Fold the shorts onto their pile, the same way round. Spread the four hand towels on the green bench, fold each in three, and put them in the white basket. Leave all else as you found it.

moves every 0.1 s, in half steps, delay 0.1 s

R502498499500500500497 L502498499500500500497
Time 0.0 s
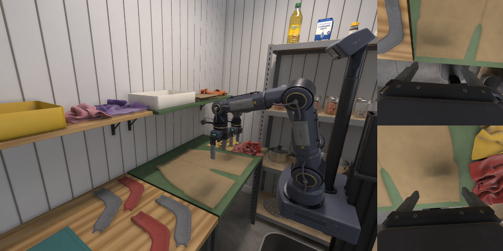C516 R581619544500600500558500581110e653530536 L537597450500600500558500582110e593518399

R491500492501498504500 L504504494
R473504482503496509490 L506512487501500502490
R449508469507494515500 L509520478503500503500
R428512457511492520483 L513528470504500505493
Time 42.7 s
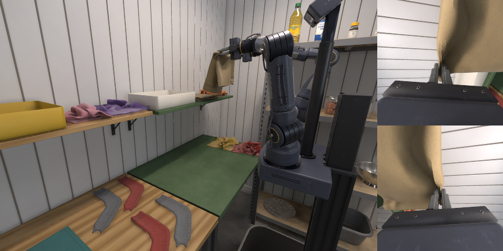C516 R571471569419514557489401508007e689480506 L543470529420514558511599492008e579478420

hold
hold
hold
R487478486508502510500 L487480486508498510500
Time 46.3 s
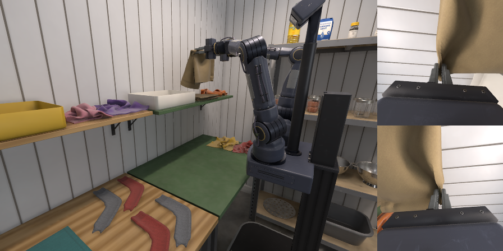C516 R537465587419503558498400502007e655475519 L509466547418503558502600499007e562479437

R461496528503498501500 L461496528
R461496528 L461498528503500501500
R459498529 L461498528
R458498527501500502500 L459500529
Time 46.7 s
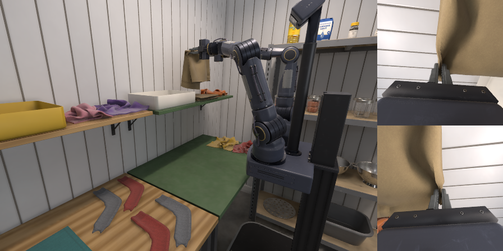C516 R528465593418502558499400501007e645474523 L500465554418502558502600499007e558480444

R461500528 L459498529501500502500
R461500528 L458498527
R460500531 L458500527
R459500529e444512517 L459502529503500501500
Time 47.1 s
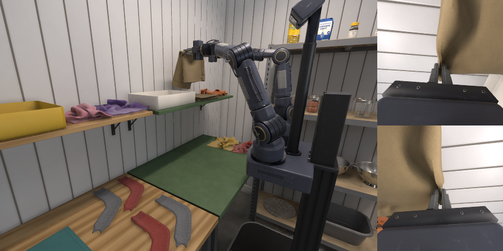C516 R519466600418501558499400501007e635476528 L491466560418502558501600499007e555483452

R461502528e440514503 L461500528
R467502522e441514493 L469500521501500504500
R476500517e447516486 L475500515
R482498515e446516482 L479498513
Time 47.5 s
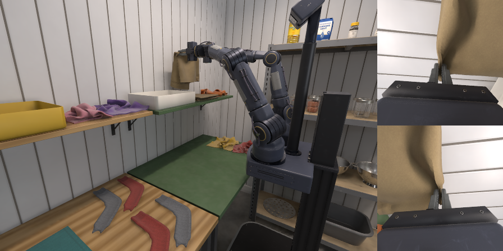C516 R510467606418501558499400501007e622479529 L482467567418501558500600500007e551487460

R482500515501502502500e442520479 L481498513
R482500515e437524477 L481500513
R484498508503500503500e444524479 L482500510
R492494501 L491498505
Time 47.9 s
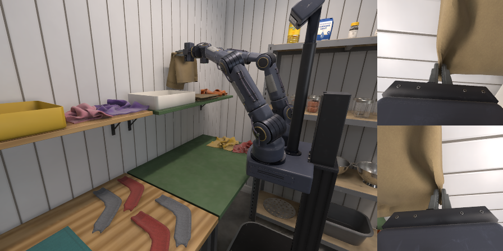C516 R506467610419501558499400501007e613482525 L478467570418500558500600500007e549490464

hold
hold
hold
L501498497
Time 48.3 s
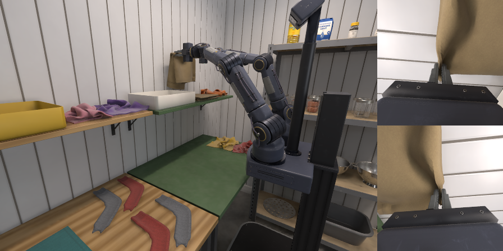C516 R505467610419500558500400499007e609484524 L477467571418500558500600500007e549491466

hold
R501498497
hold
hold
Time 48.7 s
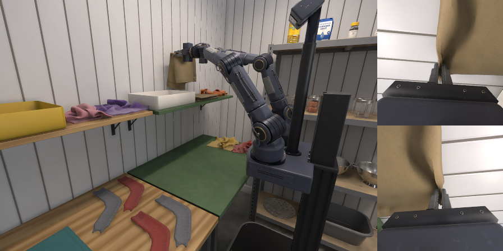C516 R505467610419500558500400500007e609484524 L476467571418500558500600500007e549491466

hold
hold
hold
hold
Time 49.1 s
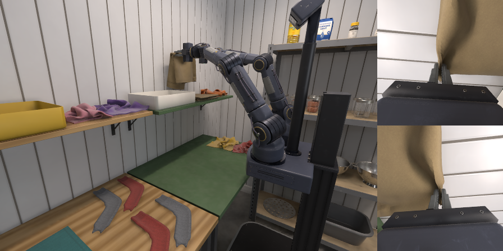C516 R505467610419500558500400500007e609484524 L476467571418500558500600500007e549491466

hold
hold
hold
hold
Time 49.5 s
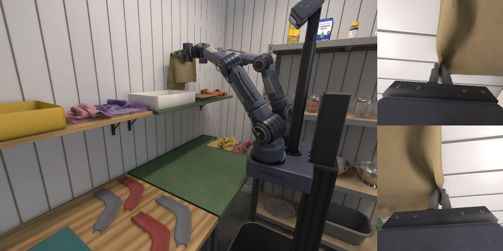C516 R505467610419500558500400500007e609484524 L476467571418500558500600500007e549491466

hold
hold
hold
hold
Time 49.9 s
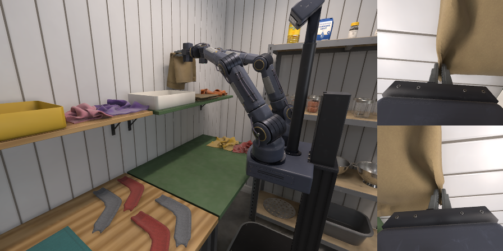C516 R505467610419500558500400500007e609484524 L476467571418500558500600500007e549491466

hold
hold
hold
hold
hold
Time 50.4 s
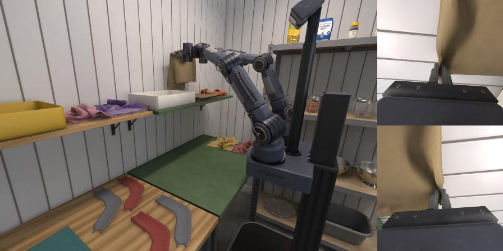C516 R505467610419500558500400500007e609484524 L476467571418500558500600500007e549491466

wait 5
R497506505497500499500e472514491 L496504501
R492512509e449526481 L492512507499500498500
R487524506499500498500e445532481 L488526508499500496500
R492534507499500496500e454530482 L494534506499500496500
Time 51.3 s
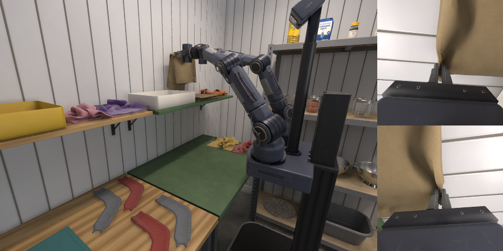C516 R503470612418502558499400501007e602488521 L475470572418502558502600499007e548492467

R503540501496500495500e477516487 L503542503497500497500
R512540498496500495500e499500490 L512542498496500495500
R519540494496500495500 L518542492496500495500
R522538490496500495500 L521538489499500496500
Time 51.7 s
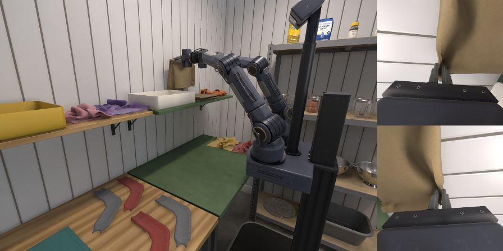C516 R504478612419506558495400503007e600489518 L475478572419506558505600497007e547492466

R523538488 L523538488497500497500
R523538488497500497500 L523538488496500495500
R525538487496500495500 L525536487496500495500
R525538487496500495500 L525538487496500495500
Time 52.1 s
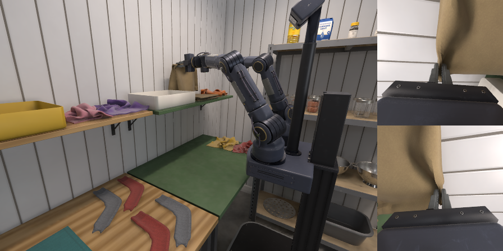C516 R508486610419509557493400506007e606485516 L480486570419509558508600495007e549489462

R525538487498500494500 L525538487496500495500
R527538487496500495500 L525538487496500495500
R527538485496500495500 L527536487496500495500e499496485
R529536486496500495500e518492492 L529536486496500495500
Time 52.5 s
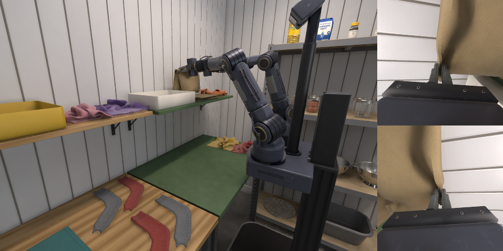C516 R513494607419514557489401508007e613482516 L485494568419514557511599492007e550487458

R527536485498500494500e506498479 L527536485
R527536485497500497500e494504470 L527534485499500496500
R528538484497500497500e481512458 L528536484496500495500
R528536484496500495500e468520450 L528534484496500495500
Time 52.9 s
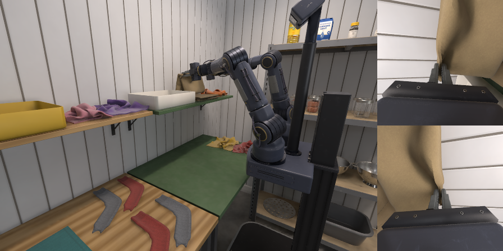C516 R518502605420518557486402511007e616481512 L490502565420517557514599490007e551486455

R528534484e466524448 L528534482496500495500
R528532484497502497500e469524453 L528534482496500495500
R528534484496502495500e471524457 L530534483496500495500
R528532482496500495500e473524463 L528532484
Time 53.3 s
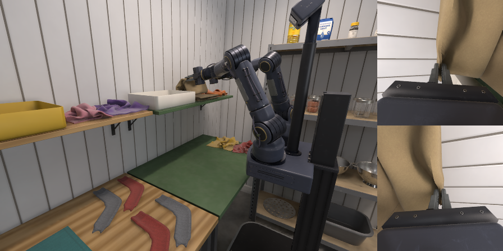C516 R524509601420521557483402513007e610485502 L496510562421521557517598488007e552485452

R530534483498500494500e475526464 L530534483496500495500
R530532483499500496500e478524467 L530532482496500495500
R530532482497500497500e481522468 L530532482496500495500
R530530482496500495500e482522472 L530532482496500495500
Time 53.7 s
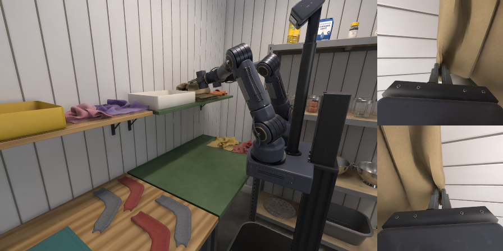C516 R530517598421525556480403514007e605490494 L501517558421525556520597486007e553483450

R530532482496500495500e482526472 L530532482496500495500
R530532482496500495500e480528471 L532530481496500495500
R530530482496500495500e478528474 L531530479496500495500
R531530479496500495500e490520476 L531530479
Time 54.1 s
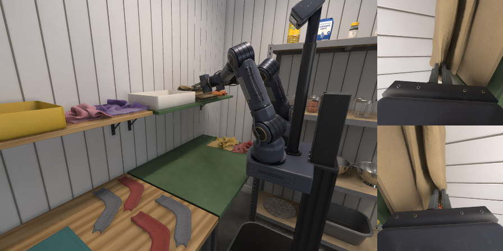C516 R536524594422530555476404517007e600497486 L508524554422530556524595483007e555482447

R531530479496500495500 L531530479496498495500
R531528479 L529528480496498495500
R526522483499500496500 L526522483496500495500
R519516487498500494500 L519516487
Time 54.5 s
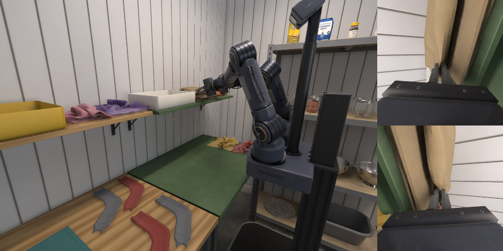C516 R541530590423532555474405519007e601498482 L513530550423533555527594481007e556482446

R511508494497500497500 L512506492
hold
R504500499
hold
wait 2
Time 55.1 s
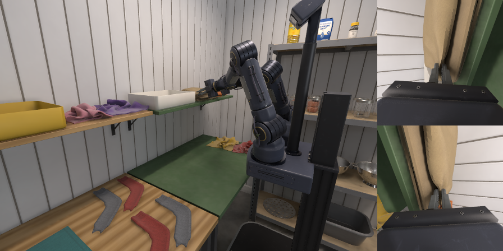C516 R543531589423534554472406520007e603498481 L515531549423534555528594480007e557481445

L503498501
hold
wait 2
R506500498e491508497 L506500498
R509502495e489512493 L509502497
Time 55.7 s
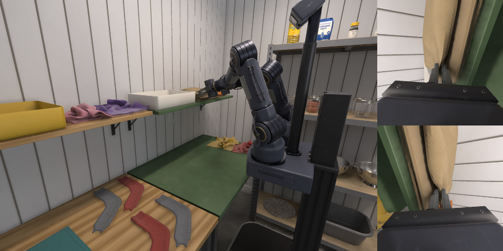C516 R543531589423534554472406520007e603498481 L515531549423534555528594480007e557481445

R515504493e490514489 L515504493
R518504490e494514487 L518504490
R520506489e493516485 L519504487
R518506490e492514488 L518504490
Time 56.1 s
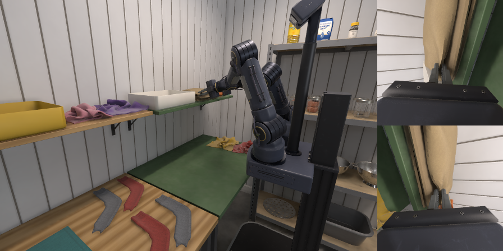C516 R545532587423534554472406520007e601501479 L517532548423534555528594480007e557481445

R515504493502500499500e492512490 L514504491
R511502494e496508493 L513504494
Re497506497
hold
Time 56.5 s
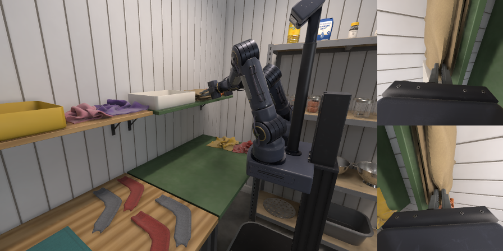C516 R548533586423534555472406519007e599503477 L520533547423534555527594481007e558481444

hold
R504498501498500501505 L504498499499500498505
R504494501498500501523 L504496499497500499523
R503488501 L502488499
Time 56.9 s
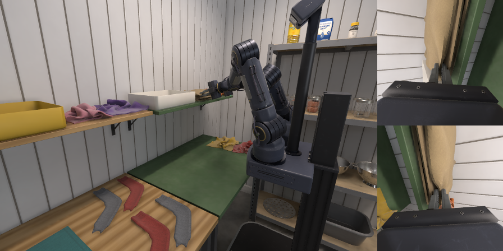C516 R548533586423534554472406520007e599503477 L520533547424534555528594480008e558481444

R501484502500502500520 L500486500499500498519
R500486500 L502494499
L504496499
hold
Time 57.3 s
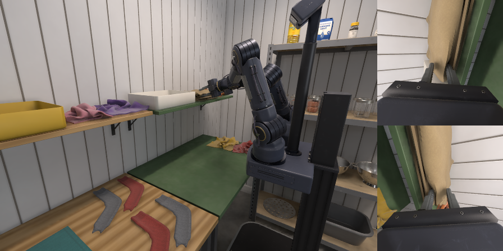C516 R548531586424534555472406520031e600502477 L520531547424535554528594480031e558480443

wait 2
R506498498500500500503 L503500497500500500503
R514496491 L512498492
R523496486 L522498484
R527496480 L529496480
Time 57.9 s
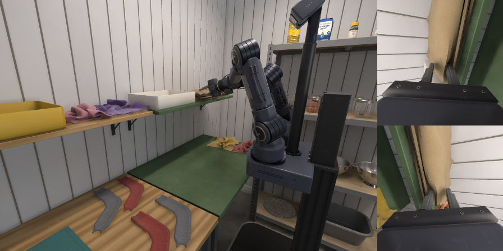C516 R549530585424534555472406520032e602502475 L521530546424535555528594480034e559480442

R529494480500500500505 L531492479500500500506
R531490479 L531488479
R533484478 L533482478
R536480475 L536480475
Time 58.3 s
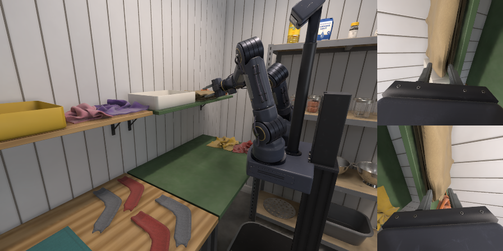C516 R554529582424534555472406520039e606502472 L526529542424535555528594480040e561479439

R534480476 L535480478
R522486484 L522486484
hold
hold
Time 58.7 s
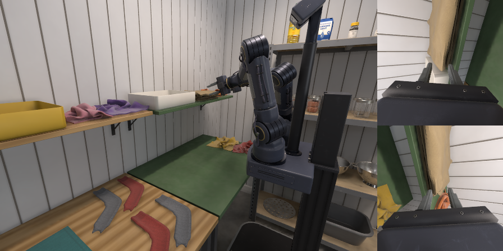C516 R560526577424534555472406520039e612501467 L532526538424535555528594480040e564478434

hold
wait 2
R504498499
R504498501
hold
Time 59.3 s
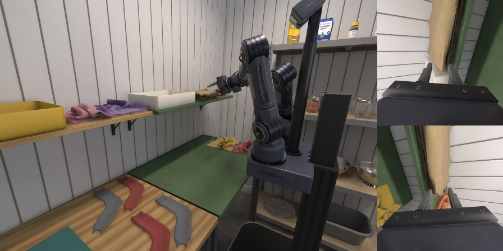C516 R560526577424535555472406520039e612501467 L532526538424535554528594480040e564478434

hold
hold
R509480495499500503503e503502495 L503484491504496494500
R514460491496502506506e501508491 L502470480509494489505
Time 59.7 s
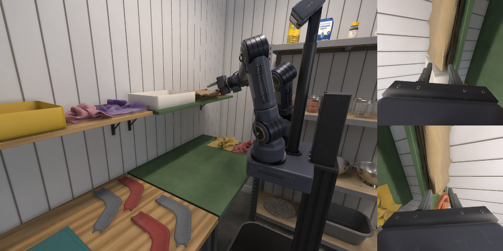C516 R560526578424535555472406521039e612501468 L532526538424535554529594480040e564478434

R519434487492504509500e498512488 L498456463515490482500
R522420484489504512504e499508492 L494454451520488478509
R523414486487504513500e497504497 L491460442523486475500
R520418489487506513500e503498501 L492474437521486474500
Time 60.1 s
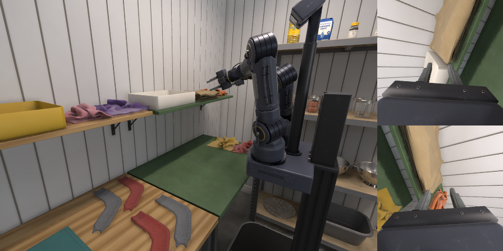C516 R564512575423533555479406527049e612503466 L531517530425539553542590494044e567478424

R515428495486506513500e506492504 L490490440518484473500
R514440497484506516500 L492500444516484471500
R513450502480508517500 L493506448515482470500
R514452504478508516500 L490510446513482470500
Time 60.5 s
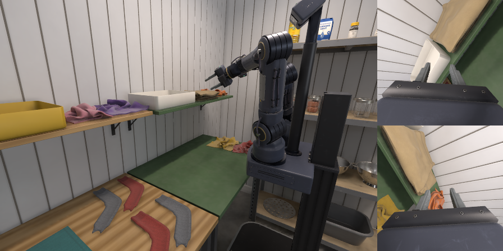C516 R567498574422531555490408538049e613501467 L528516517428547551559580511049e573480412

R515454506480508515500e501486516 L490514444513482470500
R516456509480510515500e498486518 L488518441513482470500
R515456512480510515500e500484519 L489524436513482470500
R515458514480508515500e503482522 L489526436512482473500
